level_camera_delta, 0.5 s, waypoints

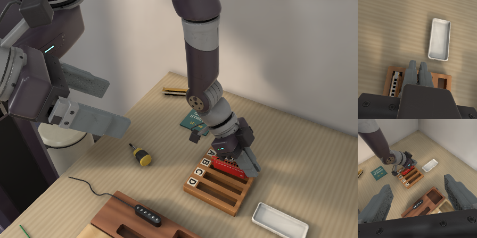R -103 298 329, 73 63 27, 42 -11 -90, 94. L 170 620 453, 53 78 -33, -52 -1 -85, 8. Base. Camera 696, -1 70 71, 100 1 0

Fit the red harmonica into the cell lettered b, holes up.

R500500499 L502505503500500499492 B500500500
